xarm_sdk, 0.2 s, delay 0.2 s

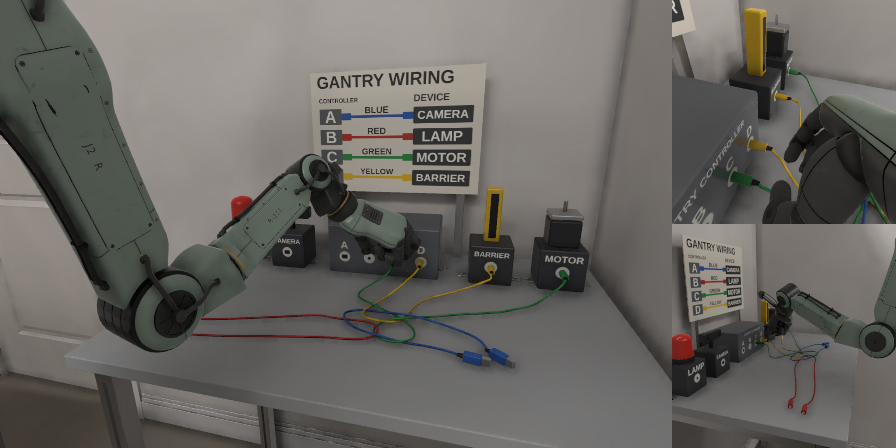R 604 -237 79, 50 -1 -87, -2 -100 0, 13, tips 22 34 129, 23 79 130, 8 53 89, -14 48 80. Base. Camera -196 -396 398, 90 31 -29, 32 -95 -3
arm.set_servo_cartesian([604.2, -236.6, 78.9, -179.9, -29.8, -0.9])
arm.set_gripper_position(99)
arm.move_thumb(22.1, 33.5, 128.9)
arm.move_index(23.1, 79.3, 130.4)
arm.move_middle(8.2, 52.7, 89.1)
arm.move_ring(-13.5, 48.1, 80.0)
base.move(0.0, 0.0, 0.0)

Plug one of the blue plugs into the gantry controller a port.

arm.set_servo_cartesian([604.4, -236.7, 78.9, -179.9, -29.7, -0.9])
arm.set_gripper_position(295)
arm.move_thumb(23.1, 12.3, 147.1)
arm.move_index(19.0, 106.7, 150.0)
arm.move_middle(8.2, 52.7, 89.2)
arm.move_ring(-13.6, 48.9, 79.3)
